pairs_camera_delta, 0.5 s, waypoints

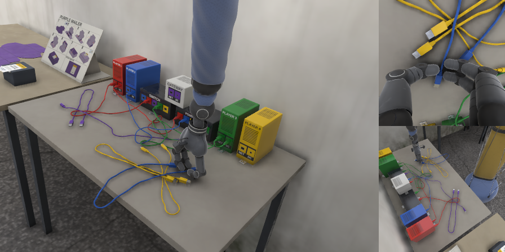R -7 158 1072, -17 81 56, -56 -55 62, 8, tips 0 -17 159, 15 14 160, -15 14 160. Base. Camera 673, 11 -86 -50

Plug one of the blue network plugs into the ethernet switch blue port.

position x=+0 y=+0 z=+0 grip=-7 thumb thumb_x=+0 thumb_y=+1 thumb_z=+0 index index_x=+0 index_y=-10 index_z=-1 middle middle_x=+0 middle_y=-1 middle_z=+0 | base forward=+0 left=+0 turn_left=+0.0
